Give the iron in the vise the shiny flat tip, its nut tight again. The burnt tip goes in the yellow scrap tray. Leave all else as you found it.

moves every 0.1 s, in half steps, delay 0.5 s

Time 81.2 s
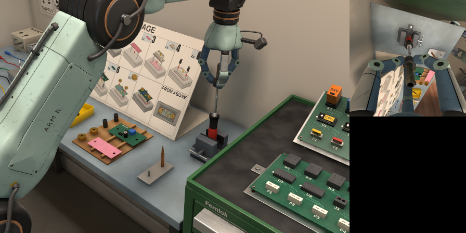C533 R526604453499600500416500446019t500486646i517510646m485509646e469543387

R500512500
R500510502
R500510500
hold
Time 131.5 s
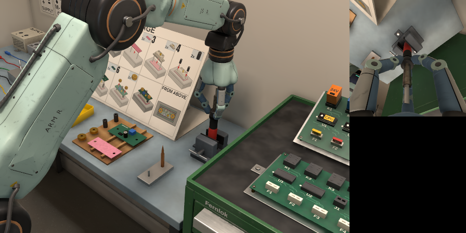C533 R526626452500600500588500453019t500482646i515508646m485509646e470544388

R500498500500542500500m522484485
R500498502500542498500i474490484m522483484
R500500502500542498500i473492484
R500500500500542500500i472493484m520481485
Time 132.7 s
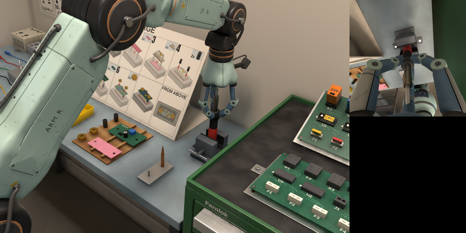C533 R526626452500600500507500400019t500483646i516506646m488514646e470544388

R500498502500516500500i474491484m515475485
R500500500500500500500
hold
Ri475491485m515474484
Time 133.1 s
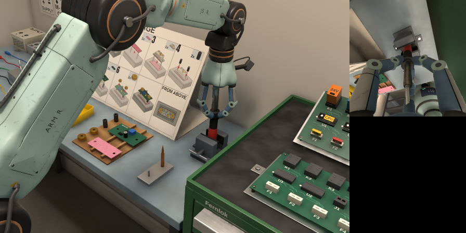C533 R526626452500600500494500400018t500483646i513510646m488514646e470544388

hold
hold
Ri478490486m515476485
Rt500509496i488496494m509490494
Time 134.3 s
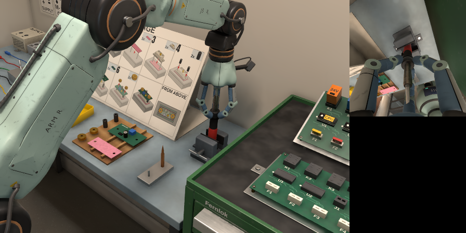C533 R526626452500600500490500401023t500480646i515512647m486515646e470544388

R468416467i502500500
R446442442
R430466423
R429480421
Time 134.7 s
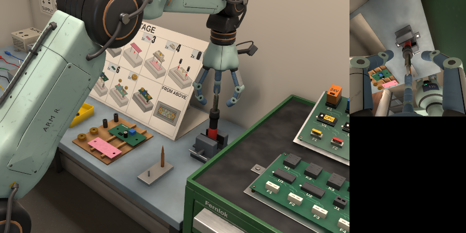C533 R526613452500600500490500400065t500459646i534521646m466521646e469543387

R439490432
R455496451
R470498467
R484498484
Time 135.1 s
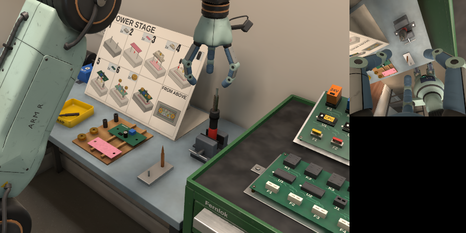C533 R517597443501600501490501400070t500457646i537521646m463521646e462534379

hold
hold
hold
hold
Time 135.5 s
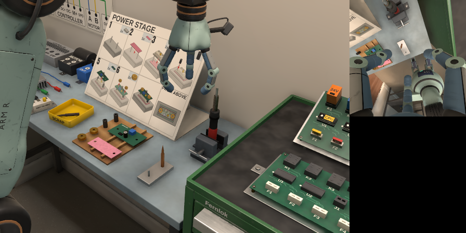C533 R505595429501600501490501400070t500457646i537521646m463521646e449524364

hold
hold
hold
hold
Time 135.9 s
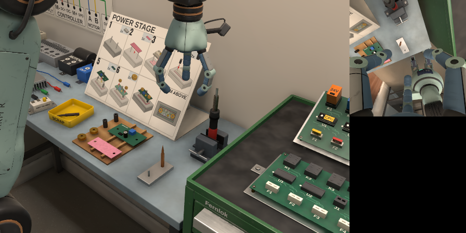C533 R504595428500600500490500400070t500457646i537521646m463521646e447523362

hold
hold
hold
hold
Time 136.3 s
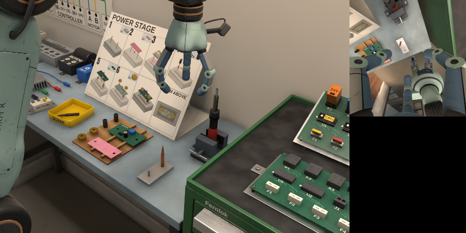C533 R504595428500600500490500400070t500457646i537521646m463521646e447523362

hold
hold
hold
hold
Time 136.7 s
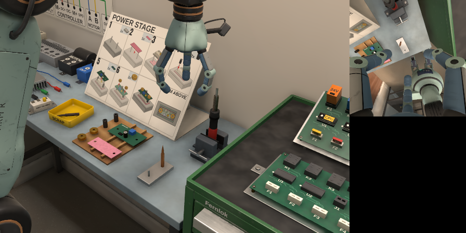C533 R504595428500600500490500400070t500457646i537521646m463521646e447523362

done
